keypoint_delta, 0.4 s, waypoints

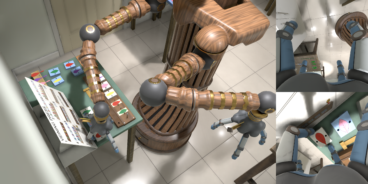R -143 1357 619, -8 100 2, 74 5 67, 76, tips 0 -47 179, 146 0 158, 0 48 179, -146 0 157. L 514 1039 483, 0 100 0, -95 0 32, 195, tips 0 110 179, 110 0 179, 0 -110 179, -110 0 179. Camera 1383, 5 83 56, 100 -6 0

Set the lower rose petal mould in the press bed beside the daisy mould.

R504501503504502502504497503t500500500i500500500m500499500r500500500 L500500500
